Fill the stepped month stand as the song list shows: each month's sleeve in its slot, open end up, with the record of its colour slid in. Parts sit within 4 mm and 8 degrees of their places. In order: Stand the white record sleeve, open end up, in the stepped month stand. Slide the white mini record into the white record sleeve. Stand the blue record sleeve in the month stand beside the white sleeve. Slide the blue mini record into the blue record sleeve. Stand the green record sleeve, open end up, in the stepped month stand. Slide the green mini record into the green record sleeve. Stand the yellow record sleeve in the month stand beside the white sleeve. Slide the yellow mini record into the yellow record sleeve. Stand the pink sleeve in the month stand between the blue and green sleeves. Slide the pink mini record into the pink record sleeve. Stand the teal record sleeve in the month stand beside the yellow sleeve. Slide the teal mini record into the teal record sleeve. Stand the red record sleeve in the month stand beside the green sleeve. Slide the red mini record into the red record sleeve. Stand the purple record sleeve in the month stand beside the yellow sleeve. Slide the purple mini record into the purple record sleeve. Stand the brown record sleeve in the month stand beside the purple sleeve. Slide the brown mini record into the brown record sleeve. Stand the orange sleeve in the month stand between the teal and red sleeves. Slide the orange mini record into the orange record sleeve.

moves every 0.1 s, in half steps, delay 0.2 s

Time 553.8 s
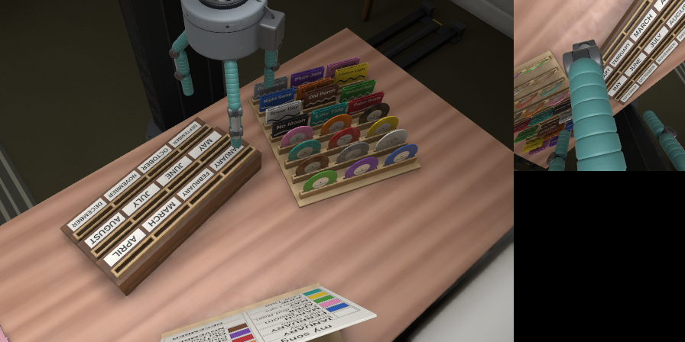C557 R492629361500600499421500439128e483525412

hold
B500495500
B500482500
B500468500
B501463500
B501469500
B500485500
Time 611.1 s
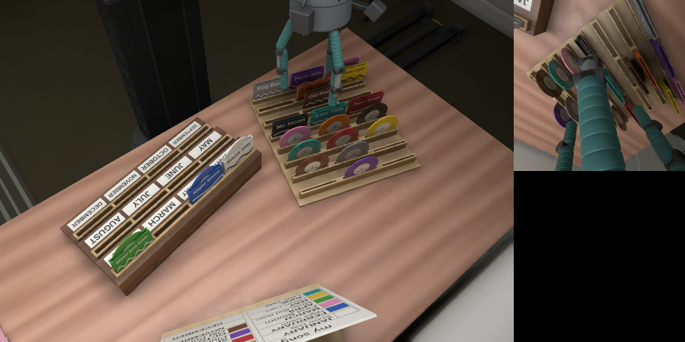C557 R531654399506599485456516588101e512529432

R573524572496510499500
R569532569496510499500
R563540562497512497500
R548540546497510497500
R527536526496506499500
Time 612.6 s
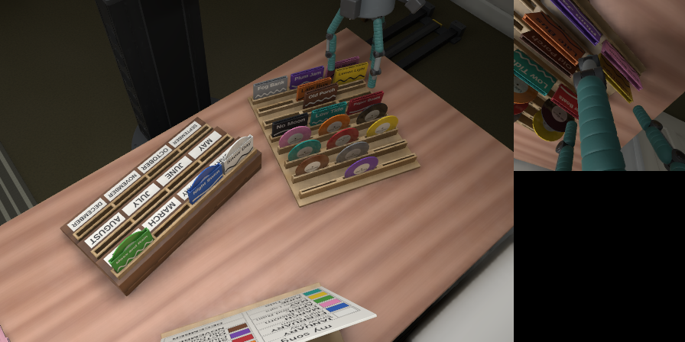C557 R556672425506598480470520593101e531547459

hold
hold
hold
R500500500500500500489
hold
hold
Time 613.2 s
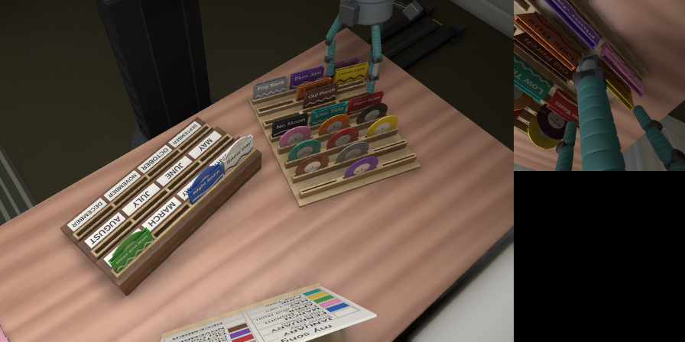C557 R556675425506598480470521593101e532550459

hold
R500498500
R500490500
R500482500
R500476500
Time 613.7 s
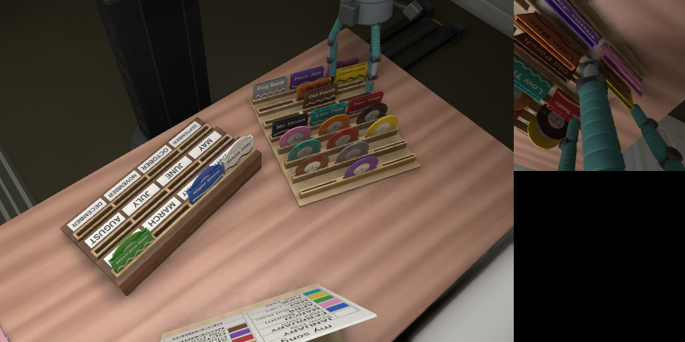C557 R556675425506598480470521593090e532550459

R501476498
R513484488500498500500
R524492474500496500500
R529498470500494500500
R527502471500494500500
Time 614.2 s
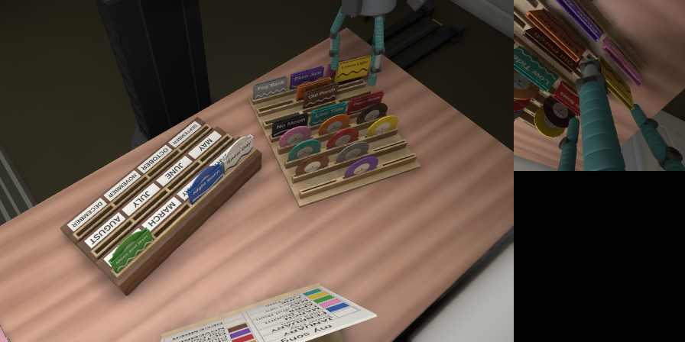C557 R557669424506598480470521593090e531546459

R516512484
R506522496
R500524500
R500520500
R500514500
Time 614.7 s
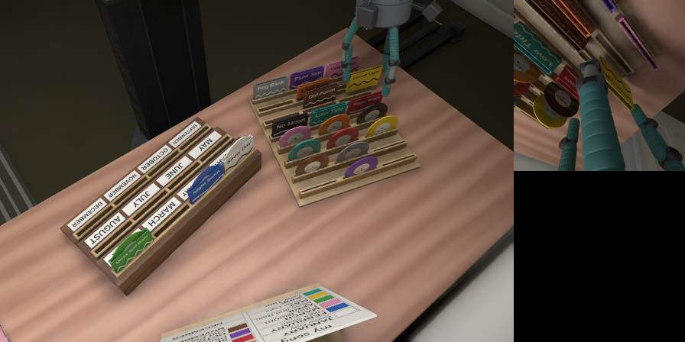C557 R562672419507598480466521592090e535549454

R500508500501500498508
R500504500
R500502500500500500500
hold
R500498500
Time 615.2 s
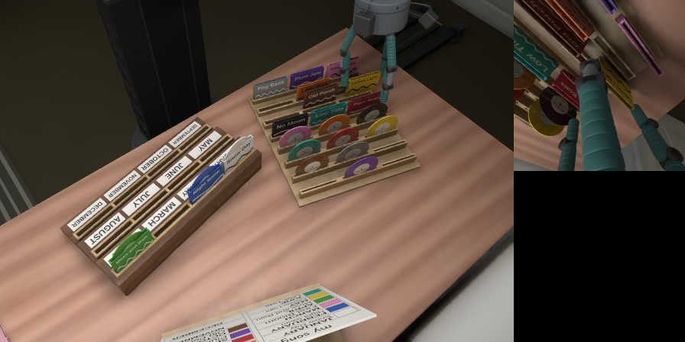C557 R562675419508598481466521592095e535552453

R500488500
R499476502
R499474502
R499478502500500500460
R499488504504500501460
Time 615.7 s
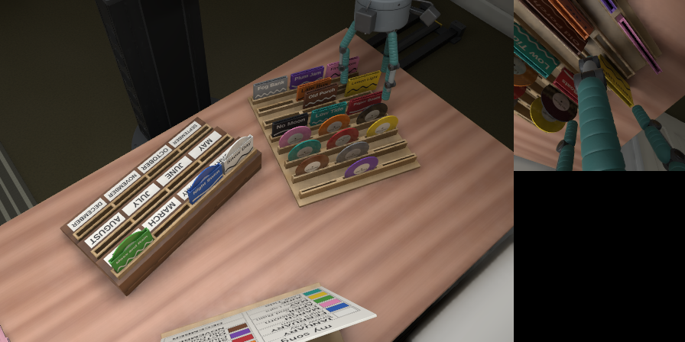C557 R562673419507598480466521592098e535549454

R497498508508500503460
R497502509509500503460
R495502513511500504460e512490472
R493502514513500505460
R494502513513500505460
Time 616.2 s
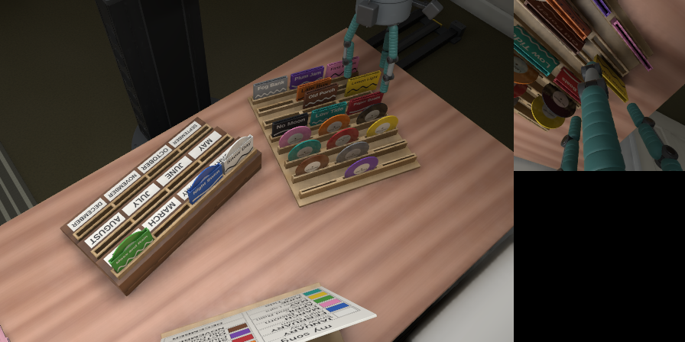C557 R562670420506599485466517593079e535546452

R495500513513500505465
R495500513513500505500
R496502511511500504500
R496502511508500503500
R499500508504500499500
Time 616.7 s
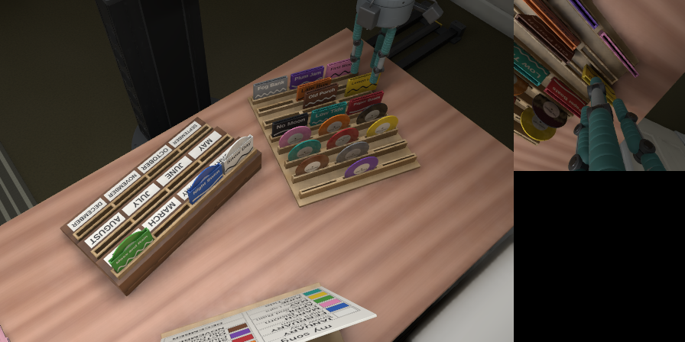C557 R560670424501600496465504594034e537545446

hold
R500500500
hold
R498502499
R498508499
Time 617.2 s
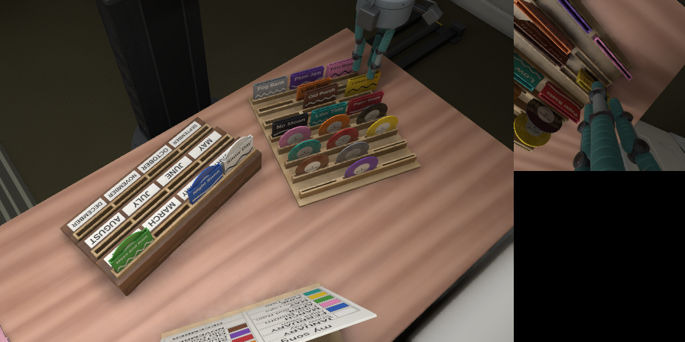C557 R560670426501600500465500594026e537545445

R498516499
R499528497
R501534498
R500528500
R500518500
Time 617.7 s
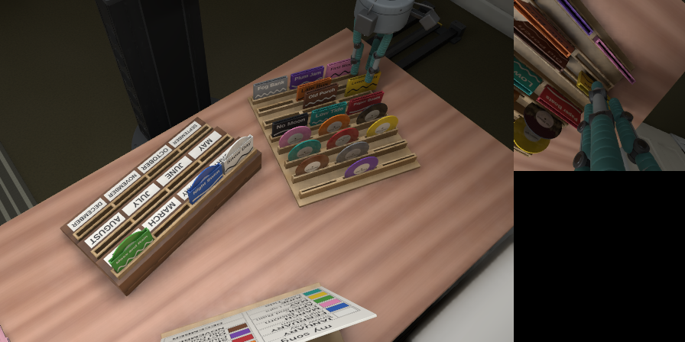C557 R560674425500600500465500594026e538548444

R500508500
hold
hold
R500500500499500502485
hold
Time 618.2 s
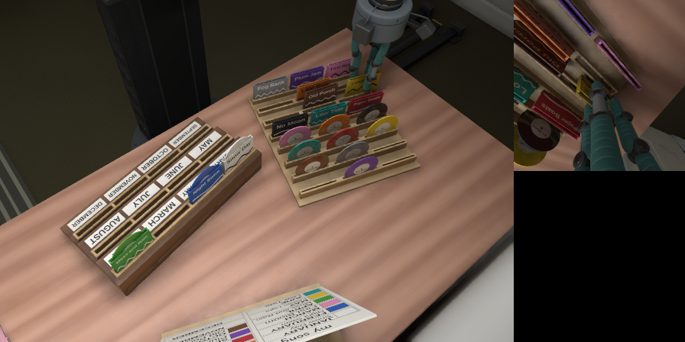C557 R560678425500600500465500594026e540551442

R500500500500500500500
R500500500
hold
hold
R500492500500500500496
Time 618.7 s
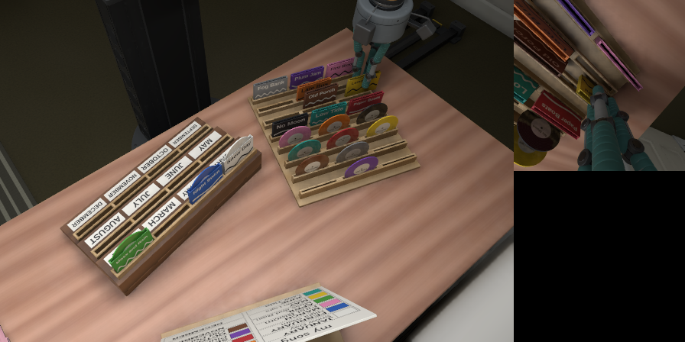C557 R560678425500600500465500594014e540552443

R500478500
R498454499500498500500
R492426497500494500500
R476416485499492502500
R447430469501488504500
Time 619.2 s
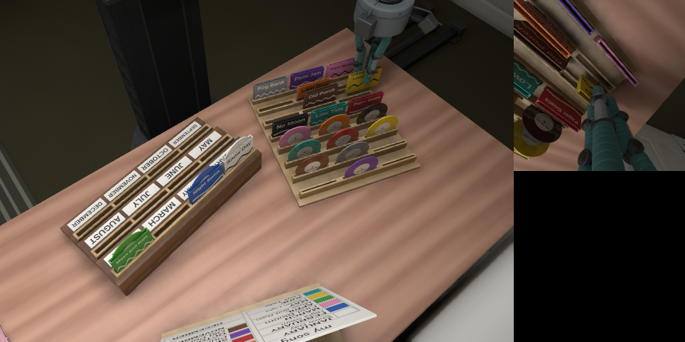C557 R560673425500600500465501594013e538547444

R427452455501486504500
R417474448501486503500
R413490446499486502500
R409500445499486502500
R411506446499486504500
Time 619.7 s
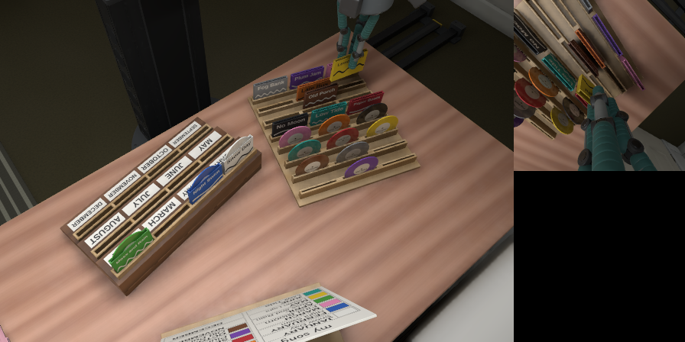C557 R545657416499600499454501589013e525533441

R411506446499486504500
R411506446497486503500
R411506446497486501500
R411506446499486502500
R411506444499488504500
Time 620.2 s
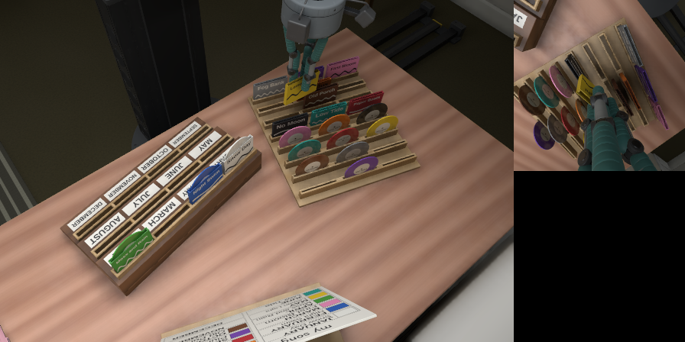C557 R520658401497600497443501582013e511531428

R411508446499488504500
R413508446497486501500
R415510447497486501500
R420516451497486501500
R436518459497488503500
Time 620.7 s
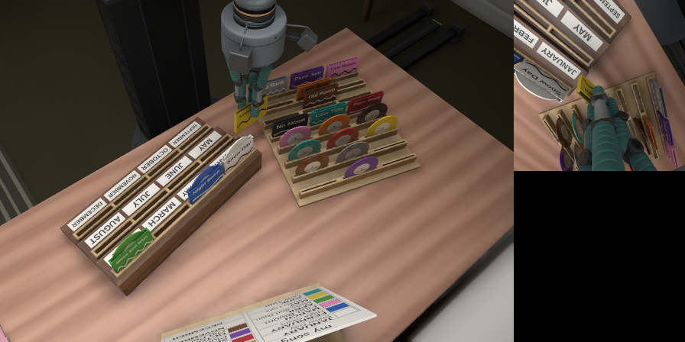C557 R496660386496600495432501574013e494532414

R460518475499490504500
R482514490499494502500
hold
R500500500
hold
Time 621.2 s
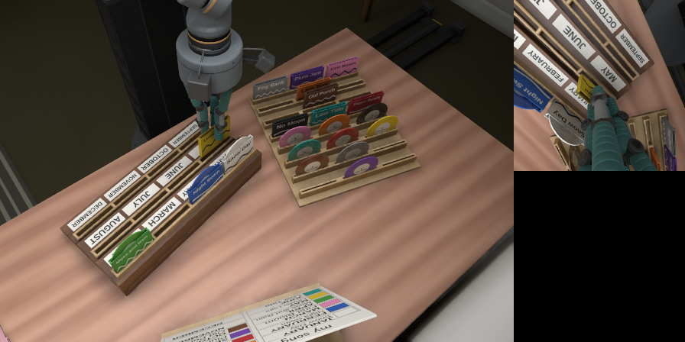C557 R481664377495600494425501566013e484536405

hold
R500506500499500502500
R498512499
R500512500
R502510501
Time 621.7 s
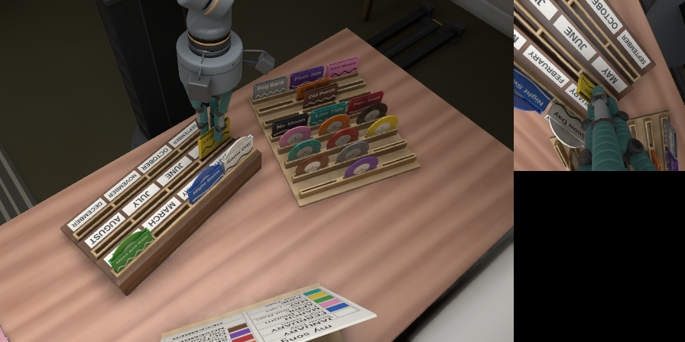C557 R481665377495600494425500566013e484537405

R502510501
R500510500501500496500
R500512500504500495500
R499514497506500494500
R497512497506500494500
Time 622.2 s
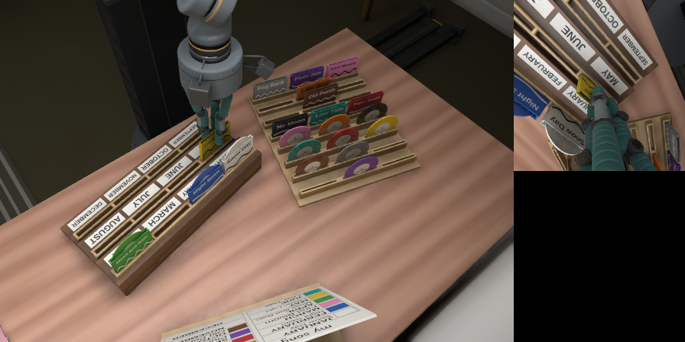C557 R481668377496600494425501567013e484539403

R499508497504500495500
R501504498503500497500
hold
R500500500
hold
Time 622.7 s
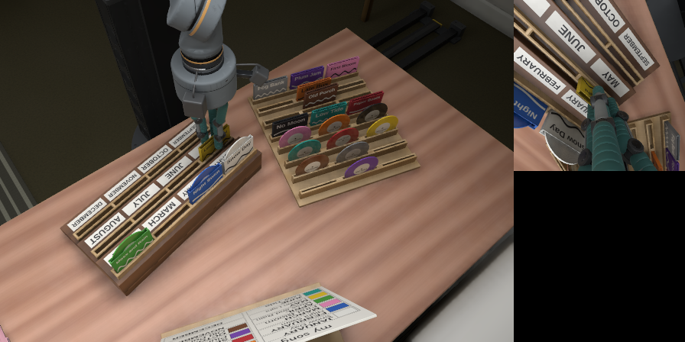C557 R480670377500600499425500567013e480541398

R500500500500500500512
hold
hold
hold
R500498500
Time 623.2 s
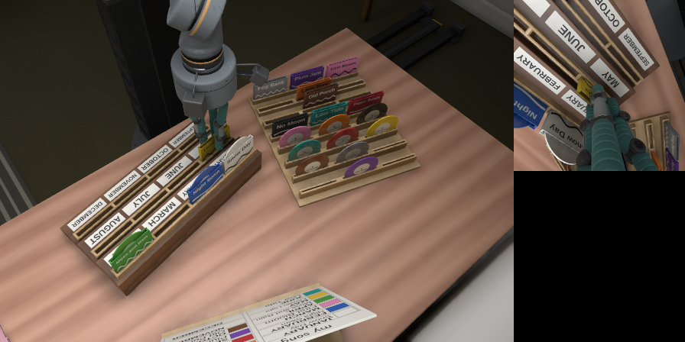C557 R480670377500600499425500566022e480541398

R500484500
R500464500
R504434501500504500500
R516416503500510500500
R551440511500512500500
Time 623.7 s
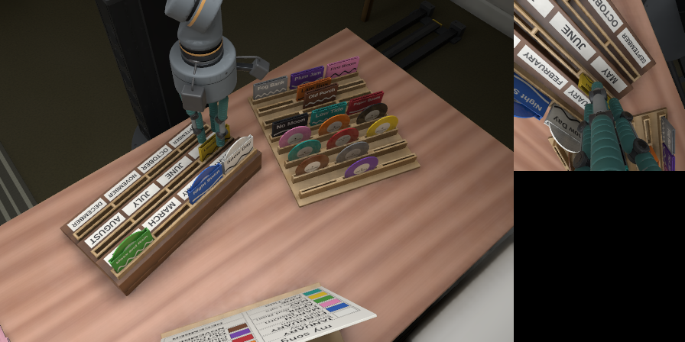C557 R480665377500600499425501567025e480538400

R587478517502514501500
R608502518502516501500
R610510519502516501500
R607512520500516500500
R607512520500516500500
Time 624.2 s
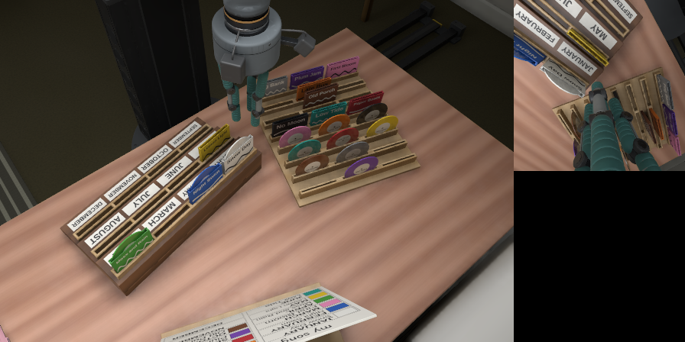C557 R500655380499600499435500576025e492530411

R607512520501516498500
R607514520499516497500
R607514520498516499500
R607512520500516500500
R608514518501514498500
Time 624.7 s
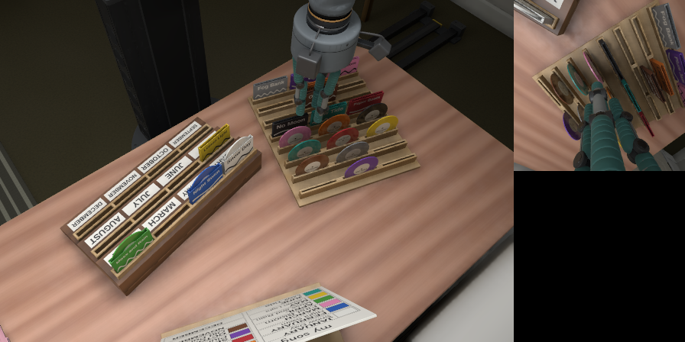C557 R530658386499600500447500585025e511536417

R606516518499514497500
R600518518499516497500
R592522517499516497500
R564522512499512497500
R536520506501508498500
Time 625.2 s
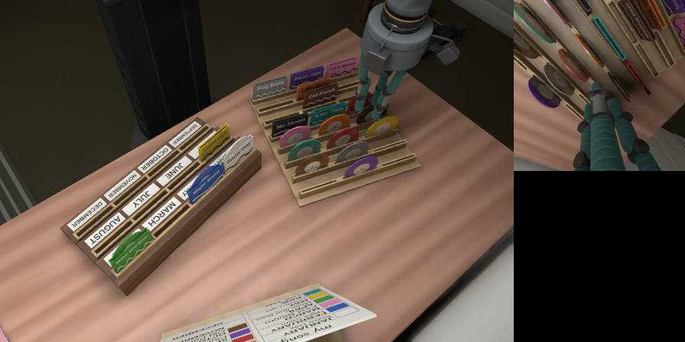C557 R559663392499600500461500592025e529546422

R515512501
hold
hold
hold
R498512499
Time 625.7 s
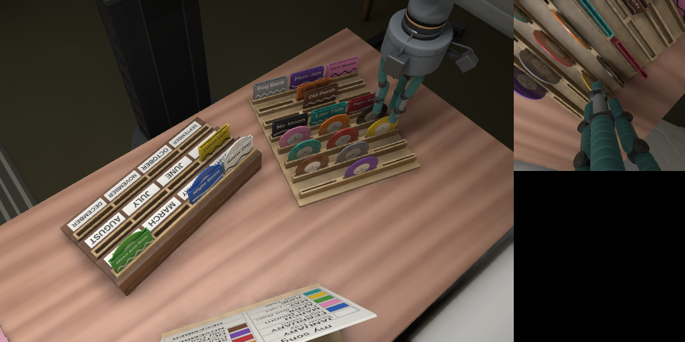C557 R566666393500600500466500594025e535553423

R499524497
R501530498
R500526500
R500514500
hold
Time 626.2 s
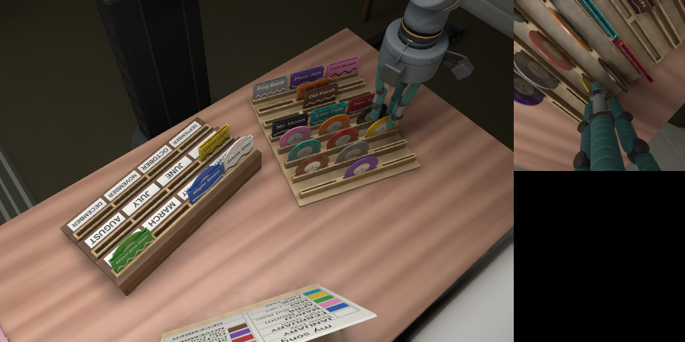C557 R566672393500600501465499594025e535556422

R500500500
R500500500500500500481
hold
hold
hold
hold
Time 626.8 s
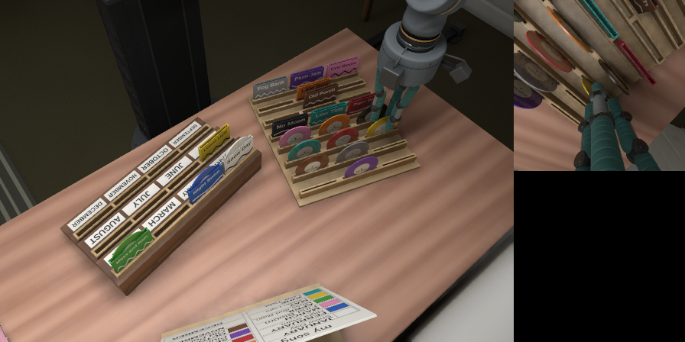C557 R566673393500600500465500594021e536557422

hold
R500498500
R500482500500500500497
R498462499
R490436499500496500500
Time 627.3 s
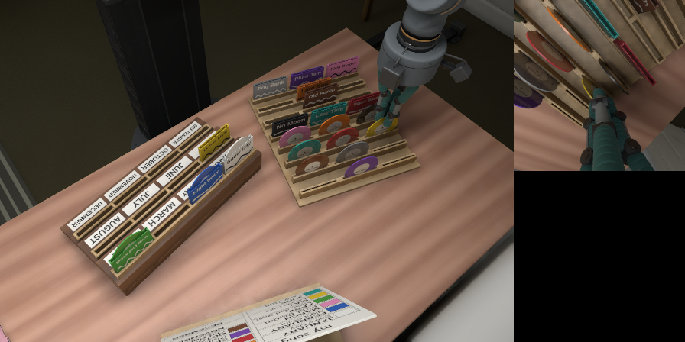C557 R566672393500600500465500594007e536557422

R476418496500492500500
R446426490500488500500
R414448485500486500500
R396468481502484501500
R393478480501484503500
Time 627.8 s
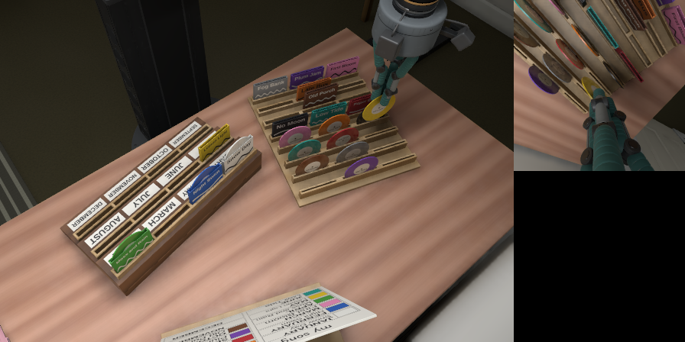C557 R557654391501600499459501591006e529543425

R393484480501484503500
R393484480502484501500
R393486480502484501500
R392486482499486502500
R392486482499486502500
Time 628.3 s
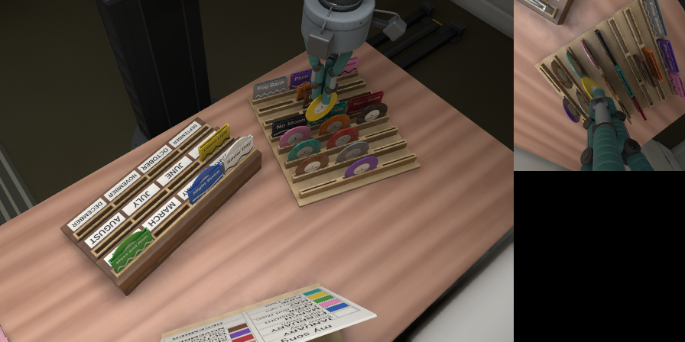C557 R528648385501600500445501584006e511531421

R395486480502484501500
R393488480502484501500
R393494480500484500500
R398504482499484502500
R410512484501486503500
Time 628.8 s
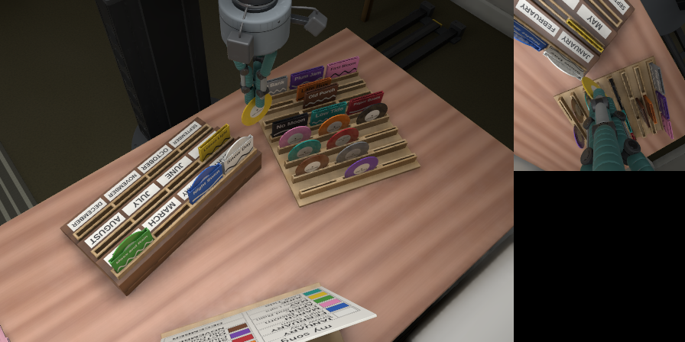C557 R498645380501600499433501575006e492525417

R439522487502488501500
R468526493500492500500
R490516499499496502500
R499504502499498502500
hold
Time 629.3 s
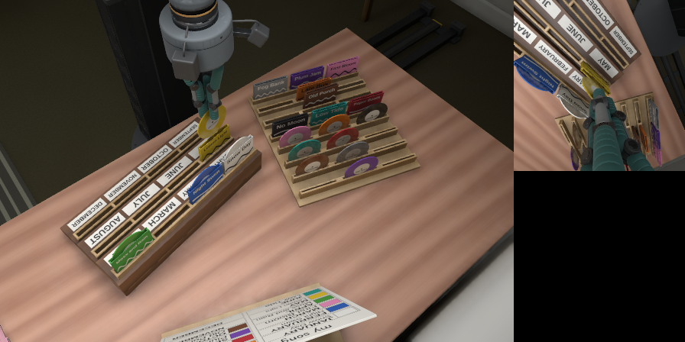C557 R480650377501600500426501567006e479526410

hold
R500506500
R502512501
R502514501
R503514499
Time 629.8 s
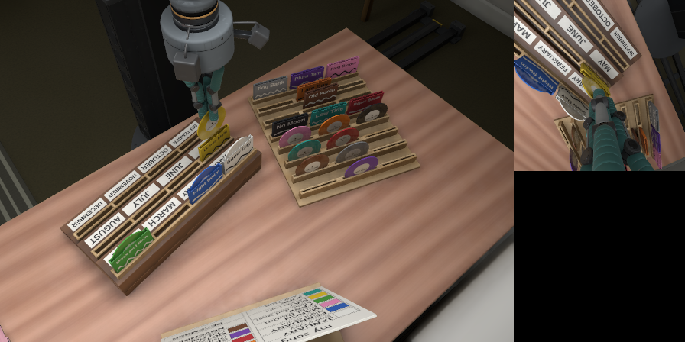C557 R480651377500600500425501567006e479527409

R501522498
R500534500
R500542500
R500542500
R500532500
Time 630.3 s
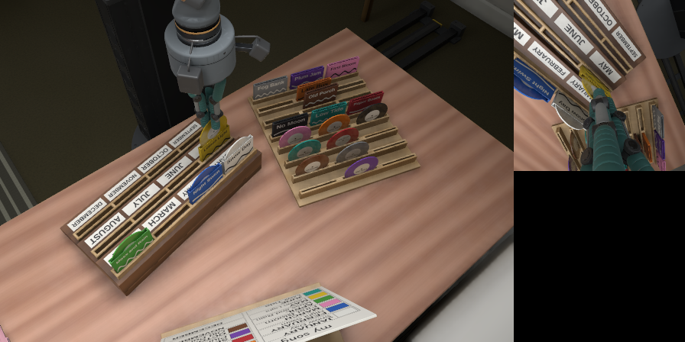C557 R481658377500600500425500567006e480531405

R500522500
R500512500
hold
hold
R500502500500500500520
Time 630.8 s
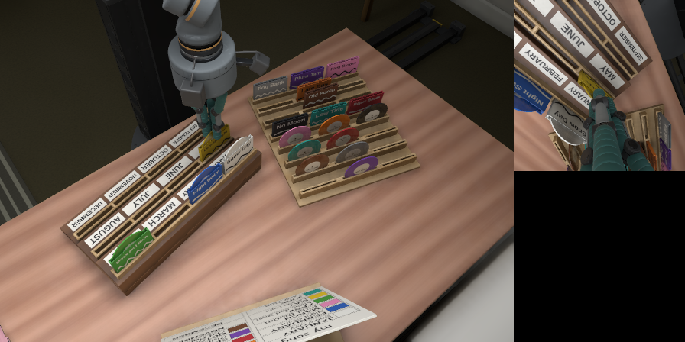C557 R481664377500600500425501567006e480536400

hold
hold
hold
R500500500
hold
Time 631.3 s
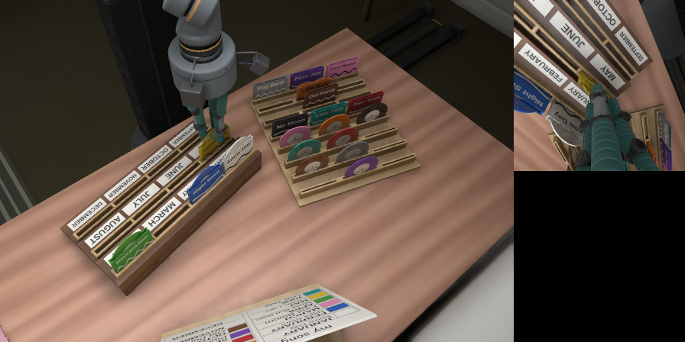C557 R481664377500600500425501567024e480536400

R500492500
R500476500
R513460511500502500500
R536450531500506500500
R558458552500510500500
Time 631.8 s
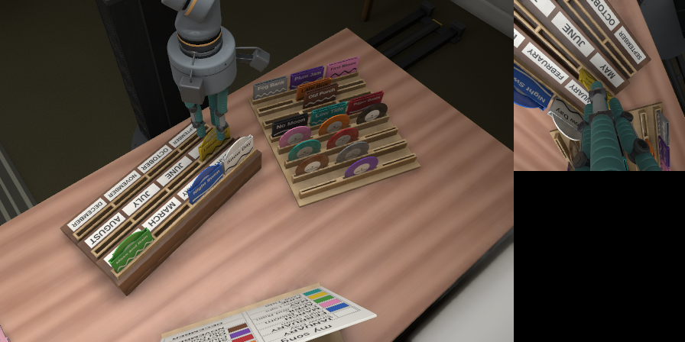C557 R481661377500600499426501567026e480534402

R571480563502514501500
R578500567502514501500
R580512568500514500500
R579518570500516500500
R579518570502516501500
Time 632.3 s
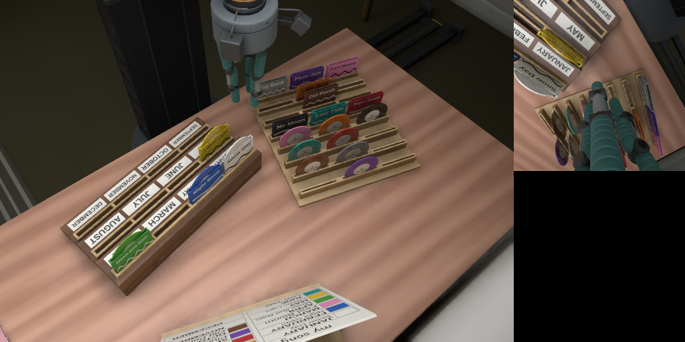C557 R499654392500600499433501575026e492527416

R580518568502516501500
R578520567500516500500
R578520569500516500500
R579518570500516500500
R579518570501516498500
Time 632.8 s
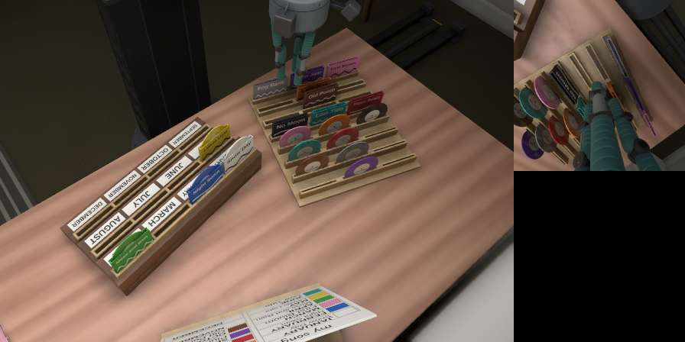C557 R521660411500600500445500584026e510529427

R578520567501516498500
R577524565500516500500
R574526562500516500500
R557526549501514498500
R534524531501512498500
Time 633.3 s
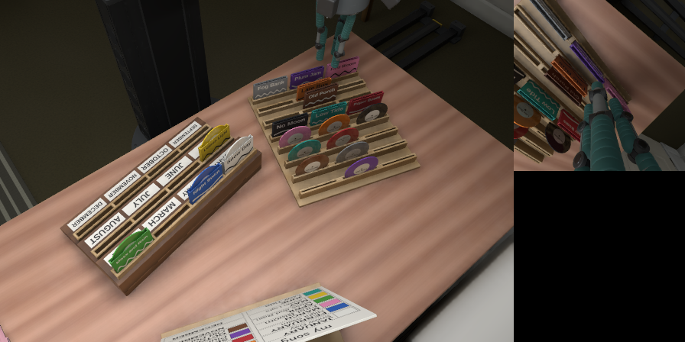C557 R542666430499600500459500591026e528535442

R517516512
R506508502
R502502501
hold
hold
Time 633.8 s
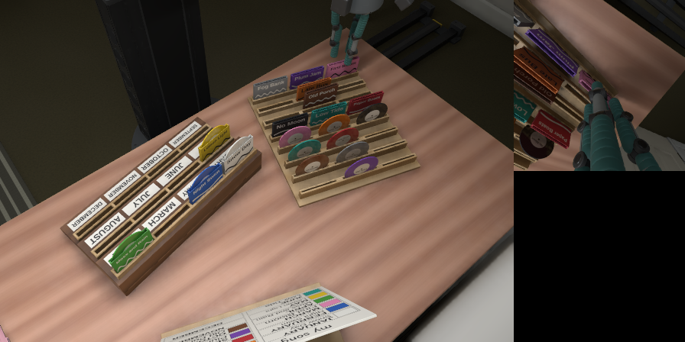C557 R549670436500600500465500594026e536540447

R500506500500502500500
R500516500
R502528501
R502532501
R500528500
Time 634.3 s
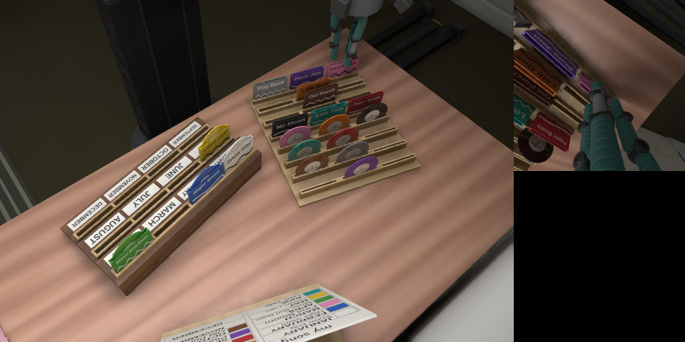C557 R549673436500600500466500594026e536541447

R500518500
R500508500
hold
hold
R500500500500500500484
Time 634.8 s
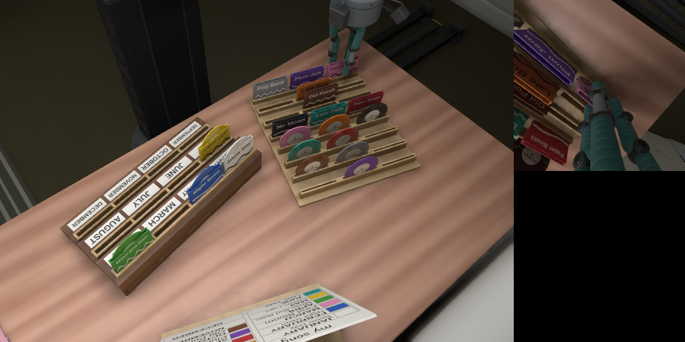C557 R549678436500600500466500594026e539547445

hold
hold
hold
hold
hold
R500496500
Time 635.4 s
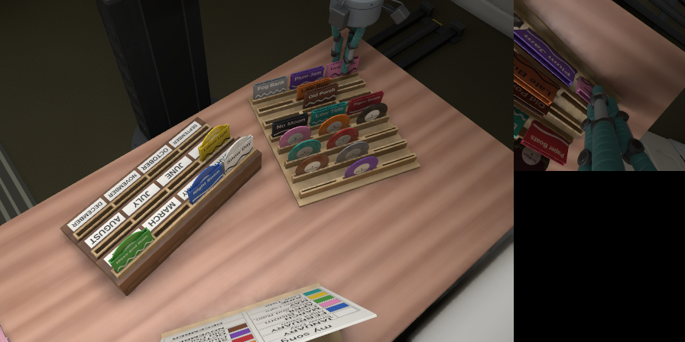C557 R549678436500600500466500594014e539547445

R500484500
R500466500
R498436499500498500500
R497412497499494502500
R486406487499492502500
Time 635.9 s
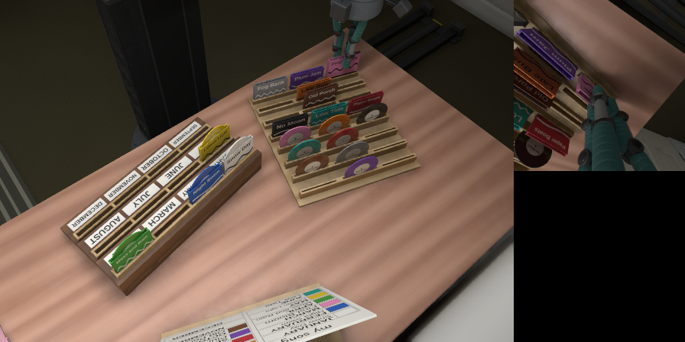C557 R550672436500600500466500594013e537543446

R473412469499492502500
R455436446501492503500
R440462428501490503500
R433482420499490502500
R431490419499492502500
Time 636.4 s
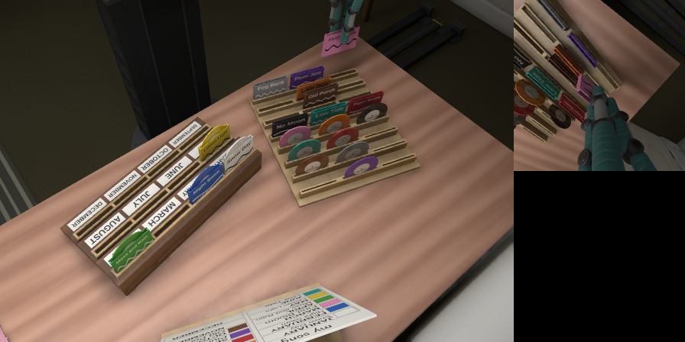C557 R542651428500600499459501591013e523526450

R431492419499492502500
R433492420499490502500
R433492420499490502500
R433492419497492501500
R433492420497492501500
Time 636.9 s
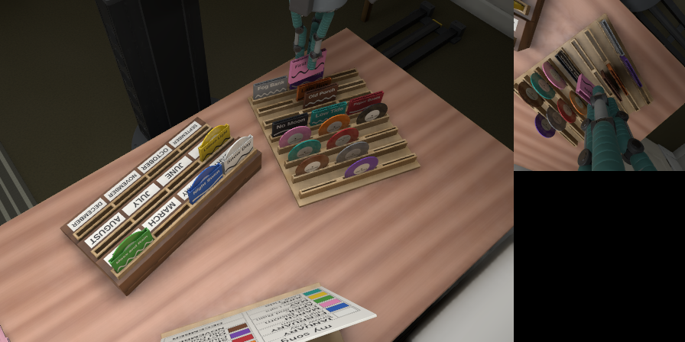C557 R523648405499600499450500587013e510524435

R431492419499492502500
R431492417497490501500
R433494419497490501500
R433492419497492501500
R433492420497492501500
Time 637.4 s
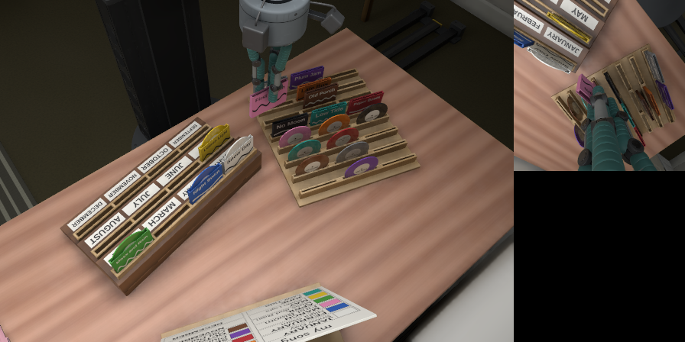C557 R504645383498600498443501582013e497525421

R433492420497490501500
R433492419497490501500
R431492419497492501500
R433492420499492502500
R433492418497490501500
